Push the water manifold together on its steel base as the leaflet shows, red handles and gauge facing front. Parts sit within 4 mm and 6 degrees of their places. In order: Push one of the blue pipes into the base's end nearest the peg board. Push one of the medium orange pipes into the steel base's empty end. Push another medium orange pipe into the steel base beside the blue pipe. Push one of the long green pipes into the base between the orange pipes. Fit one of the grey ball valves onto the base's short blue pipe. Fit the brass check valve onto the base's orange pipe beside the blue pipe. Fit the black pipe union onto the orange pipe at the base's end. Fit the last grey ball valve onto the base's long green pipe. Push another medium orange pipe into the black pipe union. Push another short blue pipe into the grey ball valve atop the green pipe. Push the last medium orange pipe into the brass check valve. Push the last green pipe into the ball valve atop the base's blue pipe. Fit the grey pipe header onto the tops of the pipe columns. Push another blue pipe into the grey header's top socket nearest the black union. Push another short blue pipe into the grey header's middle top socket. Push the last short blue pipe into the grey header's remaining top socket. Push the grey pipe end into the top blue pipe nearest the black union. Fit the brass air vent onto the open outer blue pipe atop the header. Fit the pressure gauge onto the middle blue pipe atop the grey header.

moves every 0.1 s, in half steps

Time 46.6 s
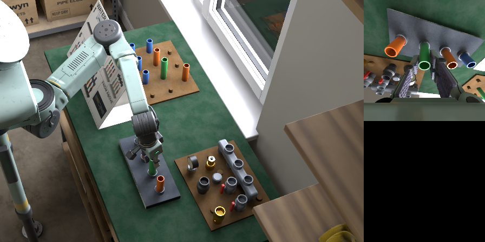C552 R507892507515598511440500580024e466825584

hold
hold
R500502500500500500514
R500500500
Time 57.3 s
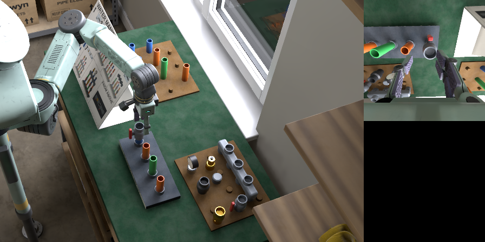C552 R498881536500600500465500593055e436831601

R568486428500510498500
R571490421500510498500
R574494419501512496500
R575500422500516492500
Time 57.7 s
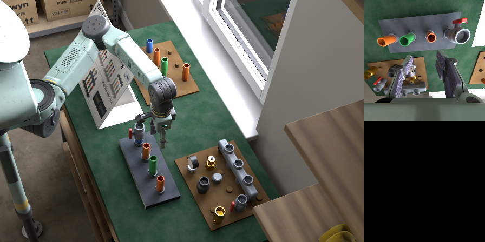C552 R514878519502600501472500596055e458827590

R573504423500520492500
R573508421500520492500
R573512421499518494500
R573514423499518494500
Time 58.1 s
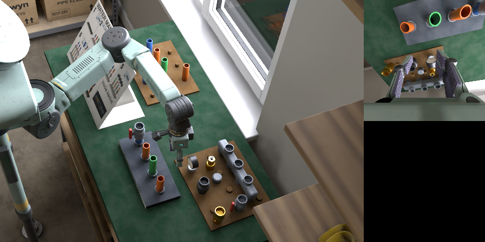C552 R530880502506600500486501599055e475827577

R573514423499518494500
R575516422500522492500
R575520422500526490500
R573524425500522490500
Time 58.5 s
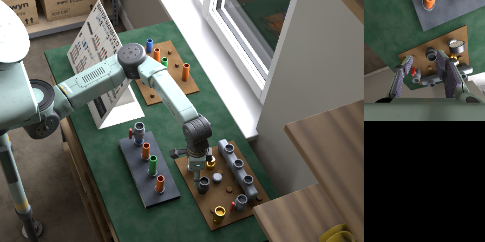C552 R545883486510599499502501600055e488830561

R573524425500516490500
R570526429500512490500
R567526432500510492500
R551524449499506494500
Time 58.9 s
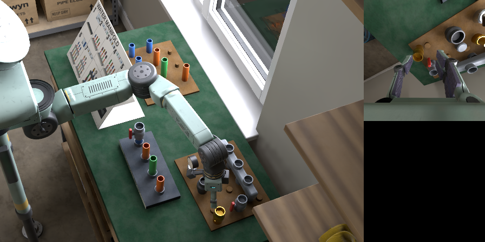C552 R560888470515599498512500599055e497833543

R533520470499504496500
R515510487
R507504497
R502502500500500498500
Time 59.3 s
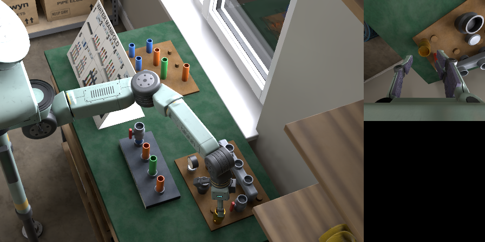C552 R565891465517599498514500599055e499835538

R500500500
R500504500
R500526500
R500550500
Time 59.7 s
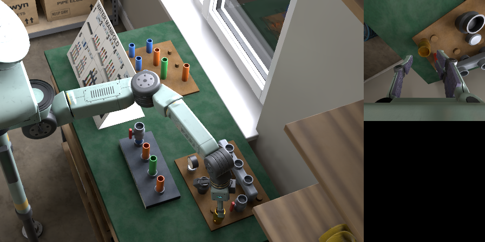C552 R565893465517598498514500599055e499836538

R500556500
R500544500
R500526500
hold
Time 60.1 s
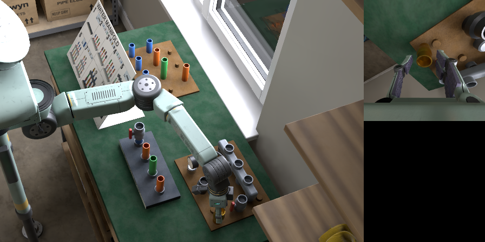C552 R565903465517599498514500599055e499841539

hold
R500498500500500500460
R500500500500500500460
R500500500500500500460
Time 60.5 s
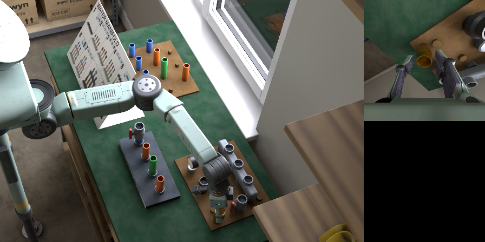C552 R565903465517598498514500599046e499841539

R500500500500500500460
R500500500500500500460
R500500500500500500466
hold
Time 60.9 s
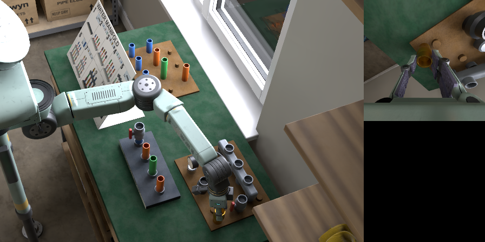C552 R565903465517598498514500599034e499841539

hold
hold
hold
R500474500
